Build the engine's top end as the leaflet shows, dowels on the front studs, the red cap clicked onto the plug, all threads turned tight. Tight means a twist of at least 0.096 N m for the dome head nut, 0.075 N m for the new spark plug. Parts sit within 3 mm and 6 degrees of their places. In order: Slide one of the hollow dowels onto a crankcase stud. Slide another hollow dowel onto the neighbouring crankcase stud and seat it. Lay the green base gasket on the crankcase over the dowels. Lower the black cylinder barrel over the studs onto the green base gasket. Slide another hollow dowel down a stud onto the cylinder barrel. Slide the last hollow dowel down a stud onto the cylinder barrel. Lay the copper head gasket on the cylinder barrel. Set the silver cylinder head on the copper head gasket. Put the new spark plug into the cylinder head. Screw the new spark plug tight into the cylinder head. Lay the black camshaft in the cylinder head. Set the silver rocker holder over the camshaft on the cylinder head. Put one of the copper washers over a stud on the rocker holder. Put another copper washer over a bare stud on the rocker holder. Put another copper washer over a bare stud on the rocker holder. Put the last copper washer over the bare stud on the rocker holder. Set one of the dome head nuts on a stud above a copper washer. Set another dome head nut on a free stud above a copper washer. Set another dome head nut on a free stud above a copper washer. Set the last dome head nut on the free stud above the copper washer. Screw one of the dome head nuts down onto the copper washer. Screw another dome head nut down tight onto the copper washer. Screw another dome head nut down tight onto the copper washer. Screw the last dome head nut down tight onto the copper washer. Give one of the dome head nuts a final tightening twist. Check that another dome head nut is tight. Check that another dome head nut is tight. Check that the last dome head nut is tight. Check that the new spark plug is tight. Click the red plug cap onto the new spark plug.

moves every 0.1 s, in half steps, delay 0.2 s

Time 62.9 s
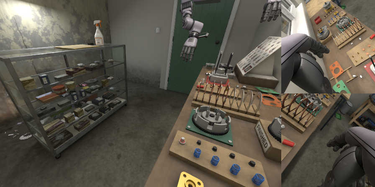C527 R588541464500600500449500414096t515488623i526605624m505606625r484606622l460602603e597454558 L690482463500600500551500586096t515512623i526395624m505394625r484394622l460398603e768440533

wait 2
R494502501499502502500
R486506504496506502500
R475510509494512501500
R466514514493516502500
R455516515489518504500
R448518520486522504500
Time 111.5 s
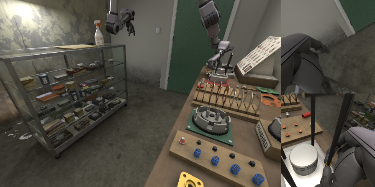C527 R650568481511590458401505485000t516533609i521552610m505544566r488542558l473539553e612480477 L474507619500600500465500406071t515512623i526396624m505456575r489460566l473462560e441492527

Rt500503500i500497498m500500501r500500501l500499501
Ri500496498m500500502
Ri500495497
Rt500502500i500496498
Rt500501500i500499499m500500499
Rt500499500i500501500
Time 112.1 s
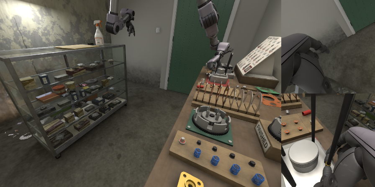C527 R651570481512590458401506484000t517534608i521553610m505544567r488542559l473539553e612480479 L474507619500600500465500406071t515512623i526396624m505456575r489460566l473462560e441492527

hold
Rt500498500i500501500
Ri500501500
Rt500496500i500504500
Rt500492502i501510500m500500502r500499502l500500501
Rt499491502i501513500m500499505r500499504l500499504
Rt499492501i501511500m500500506r500499505l500499505
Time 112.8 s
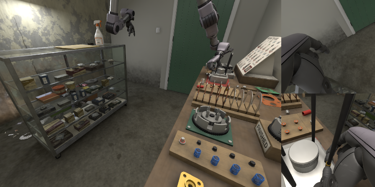C527 R651570481512590458401506484004t517531607i522556609m505544566r488542559l473539553e612480479 L474507619500600500465500406071t515512623i526396624m505456575r489460566l473462560e441492527

Rt498494501i501507500m500500506r500499504
R498496507t499502501i500500501m500500504r500499503l500500503
R496490518t499502500i500497499l500500501
R495482528500502500500t500505499i500494499m500500498r500501498l500500498
R496476538499506498500m500500497r500500497
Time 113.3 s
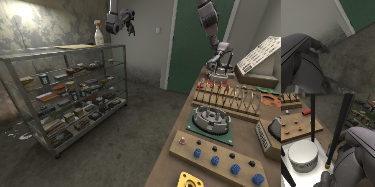C527 R650570482512590459401506484016t516524609i523568610m505544574r489540565l473538559e611481479 L474507619500600500465500406071t515512623i526396624m505456575r489460566l473462560e441492527

R494470541500514494500t500499500i500500501m500500501r500500501l500500501
R495464545502522491500t500501501i500501501
R495456551501532487500t499500500i500498500m500500502r500500502l500500501
R496450563500538485500t500500501i500499500m500500501r500500501l500500501
R493442574502544483500t500501500
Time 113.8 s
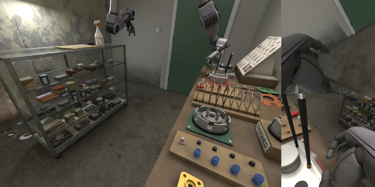C527 R649563491512590458401510494012t516527608i522564609m505543574r489540565l473538559e612480476 L473507619500600500465500406071t515512623i526396624m505456575r489460566l473462560e441492527

R491434581501550481500
R490430586501554481500
R491428589503556479500i500501500
R492430587503554479500
R491428589503556479500
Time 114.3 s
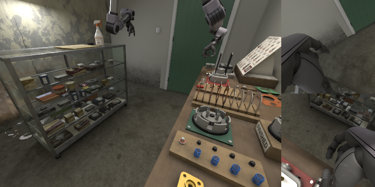C527 R647546512508588454410527535010t516528608i522563609m505543574r489540566l473538560e617476470 L474507619500600500465500406071t515512623i526396624m505456575r489460566l473462560e441492527

R492432585503552481500
R492436579501548481500
R492444572502544483500
R495452559501538487500
R495462545501530489500
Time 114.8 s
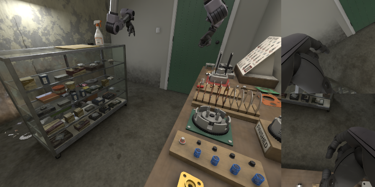C527 R644526537502588453448541575010t516529608i522564609m505543574r489540566l473538560e619475474 L474507619500600500465500406071t515512623i526396624m505456575r489460566l473462560e441492527

R497472536502522491500
R497482526500514494500
R498488515499508496500
R499494504499504498500
hold
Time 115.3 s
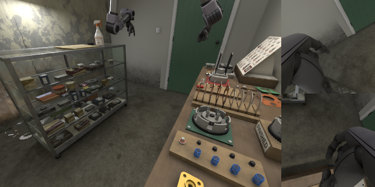C527 R643518547499588453469544584010t516529608i522564609m505543574r489540566l473538560e617477480 L474507619500600500465500406071t515512623i526396624m505456575r489460566l473462560e441492527

R500500500
hold
B500500499
B500500493
B500500482
B500500468
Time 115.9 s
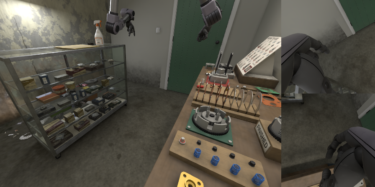C527 R643517547499588453471544585010t516529608i522564609m505543574r489540566l473538560e616477479 L474507619500600500464500407071t515512623i526396624m505456575r489460566l473462560e441492527

B500500456
B500500445
B500501437
B500501431
B500500425
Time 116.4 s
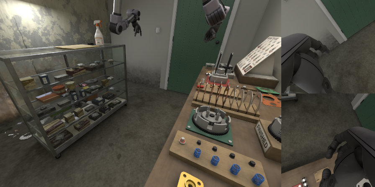C527 R650517526492588454484544588010t516529608i522564609m505543574r489540566l473538560e614477465 L494507623500600500451500413071t515512623i526396624m505456575r489460566l473462560e447492535

B500500424
B500500424
B500500430
B500500434
B500501442
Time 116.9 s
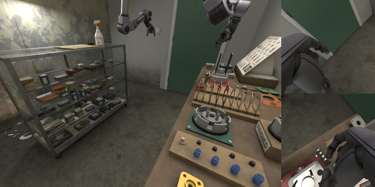C527 R654517482478588459512544589010t516529608i522564609m505543574r489540566l473538560e600477433 L535507622500600500427500432071t515512623i526396624m505456575r489460566l473462560e465492553

B500501451
B500500464
B500500477
B500500488
hold
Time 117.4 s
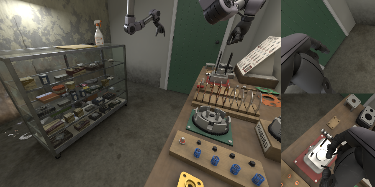C527 R650517459472588463526544586010t516529608i522564609m505543574r489540566l473538560e590477420 L555507616500600500417500445071t515512623i526396624m505456575r489460566l473462560e474492559

hold
hold
hold
R500502497501504498500
R501506493503508500500
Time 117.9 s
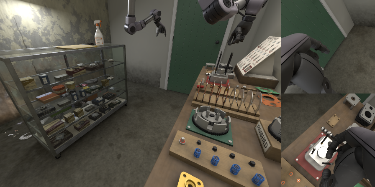C527 R650517458471588463527544586010t516529608i522564609m505543574r489540566l473538560e589477418 L556507616500600500416500446071t515512623i526396624m505456575r489460566l473462560e475492560

R502512484506516499500
R503516477507524498500
R502522468509532495500
R502530463512538494500
R502536453516548492500
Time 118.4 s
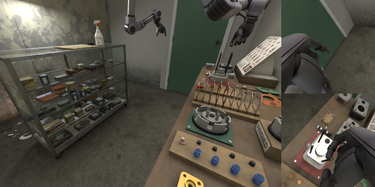C527 R650520454468590471539540583010t516529608i522564609m505543574r489540566l473538560e587474412 L556507615500600500416500446071t515512623i526396624m505456575r489460566l473462560e475492560

R504542447519554492500
R502552443519556492500
R502566443519560492500
R501586444520560491500
R500602446520558491500
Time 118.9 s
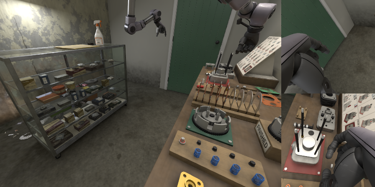C527 R651532442467594501576526560010t516529608i522564609m505543574r489540566l473538560e580462391 L556507615500600500416500446071t515512623i526396624m505456575r489460566l473462560e475492560

R498612448519556492500
R497616449516552492500
R497610456513548493500
R497598462512544494500
R499582469509536495500
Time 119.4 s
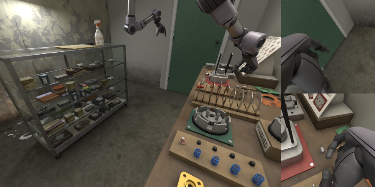C527 R652562428484593534598512513010t516529608i522564609m505543574r489540566l473538560e567472396 L556507615500600500416500446071t515512623i526396624m505456575r489460566l473462560e475492560

R500562477507526495500
R500544484505518497500
R497528490501512498500
R499512494500506500500
hold
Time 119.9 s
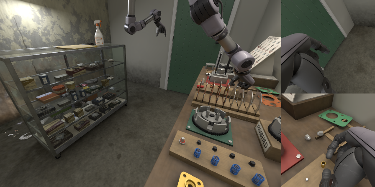C527 R652577422495590543599509492010t516529608i522564609m505543574r489540566l473538560e568479404 L556507616500600500416500446071t515512623i526396624m505456575r489460566l473462560e476492560

hold
hold
R503506505
R508510509
R513516513
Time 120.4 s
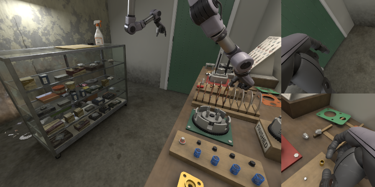C527 R652578422496590543599509490010t516529608i522564609m505543574r489540566l473538560e568479405 L556507615500600500416500446071t515512623i526396624m505456575r489460566l473462560e475492560

R514522514
R513520510
R508518506
R502516501498500499500
R502512501
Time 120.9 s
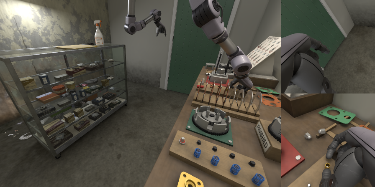C527 R655583425496590543599509490010t516529608i522564609m505543574r489540566l473538560e574481412 L556507616500600500416500446071t515512623i526396624m505456575r489460566l473462560e475492560

R500506500
hold
Ri500501501
hold
Rt499502501i500500501
Rt500505501i500496501
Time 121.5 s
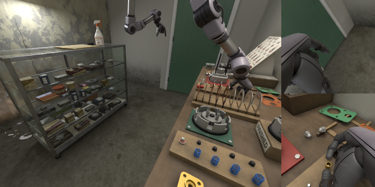C527 R655584425496591542599509490011t516528608i522563609m505543574r489540566l473538560e576481415 L556507615500600500416500446071t515512623i526396624m505456575r489460566l473462560e475492560

hold
Ri500495500
Rt499504500i499495500
Ri499495500
Ri499495500
Rt499504500i499495500
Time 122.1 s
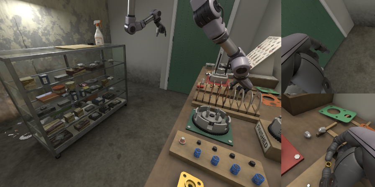C527 R656584425496591542599509490005t516531609i522558610m505543574r489540566l473538560e576481415 L556507615500600500416500446071t515512623i526396624m505456575r489460566l473462560e475492560

Ri499495500
Rt499505500i499495500
Rt499500500i500499500
Rt500503499i500498498m500500499r500500499l500500499
Rm500500497r500500497l500500497
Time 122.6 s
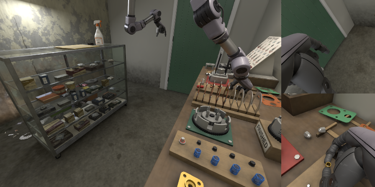C527 R656584425497591542599509490002t516531609i521553610m505543574r489540566l473538560e576481415 L556507615500600500416500446071t515512623i526396624m505456575r489460566l473462560e475492560

R497500500t500504499i500497498
R497494500m500500497r500500497l500500497
R498488499m500500497r500500497l500500498
R500482500i500497499m500500497r500501498l500501498
R500480500r500501498
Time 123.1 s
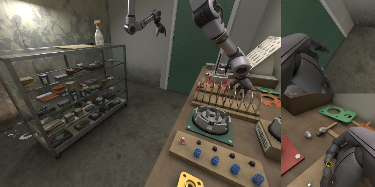C527 R655584425496591542599509490001t516532608i521552609m505544571r489540563l473538556e575481414 L556507616500600500416500446071t515512623i526396624m505456575r489460566l473462560e475492560

R500482500
hold
hold
R499500502
hold
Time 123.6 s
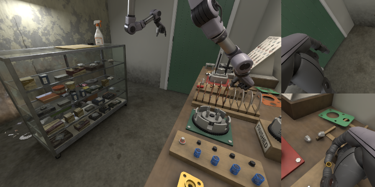C527 R655580425496591542599509490001t516532608i521552610m505544568r488541560l473539555e571481410 L556507616500600500416500446071t515512623i526396624m505456575r489460566l473462560e475492560

hold
R499492504500502500500
R497482507500504500500
R497474510500506500500
R496470512500506500500
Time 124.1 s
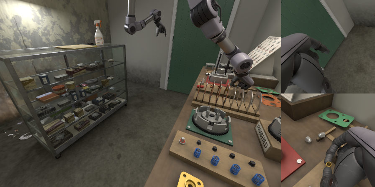C527 R655578426497591542599509489001t516532608i521552610m505544568r488541560l473539555e569481409 L556507616500600500416500446071t515512623i526396624m505456575r489460566l473462560e475492560

R496468515501506498500
R496468515501508498500
R495462516500510500500
R494454521500510500500
R494450521501512498500
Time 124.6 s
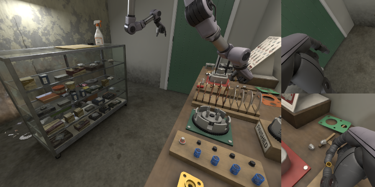C527 R654569430500591542598509482001t516532608i521552610m505544568r488541560l473539555e561480405 L556507616500600500416500446071t515512623i526396624m505456575r489460566l473462560e475492560

R495444522501512498500
R491426531500516500500t501504499m500500499
R488402541500522500500t501505499i500496498l500500499
R485396547501526498500i500495498m500501498r500501499
R486400553501528498500i500494497m500501498r500501498l500501498
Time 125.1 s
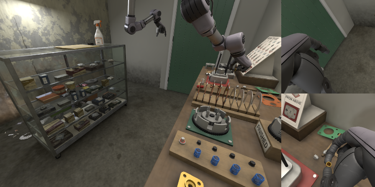C527 R652552436506591541595508470000t516533608i521552610m505544568r488541560l473539555e555477399 L556507615500600500416500446071t515512623i526396624m505456575r489460566l473462560e475492560

R482412567501534498500m500501498
R478432579501540498500t501505498m500500498
R476462581501542498500r500500499l500500499
R479486578500540500500
R482498567500534500500
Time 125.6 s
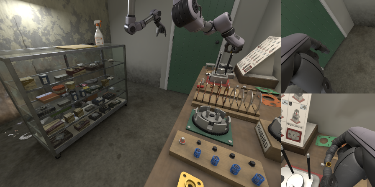C527 R648529453521590538581506441000t516533608i521552610m505545565r488542558l472539553e547482405 L556507616500600500416500446071t515512623i526396624m505456575r489460566l473462560e476492560

R485502554500526500500
R491502534500516500500t501504498i499495497
R495500522500508500500t501503499i500496498m500500501r500500501l500500501
R498500509500504500500m500500502r500500502l500500502
hold
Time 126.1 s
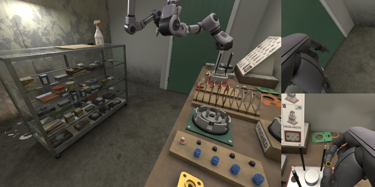C527 R644528467530590531563505423000t515533608i521552610m505544565r488542558l472539552e539493439 L556507616500600500416500446071t515512623i526396624m505456575r489460566l473462560e476492560

Rm500500502
R500500500
hold
R500508500503500500500
R500514497506500499500
R500516497
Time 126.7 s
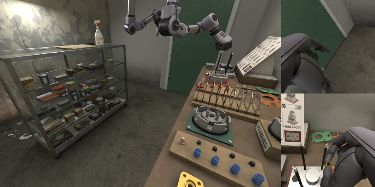C527 R644528468530590531563506422000t515533608i521552610m505544567r488542559l472539554e539493439 L556507615500600500416500446071t515512623i526396624m505456575r489460566l473462560e475492560

R500514500
R500514500
R500514500
R500516500
R500522500
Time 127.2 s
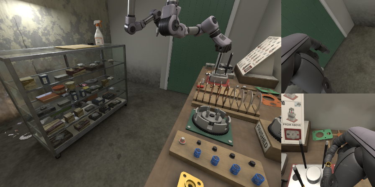C527 R644532467530589533563507422000t515533608i521552610m505544567r488542559l472539554e539493438 L556507616500600500416500446071t515512623i526396624m505456575r489460566l473462560e475492560

R500540500
R500556500
R499566502
R500568500
R500572500
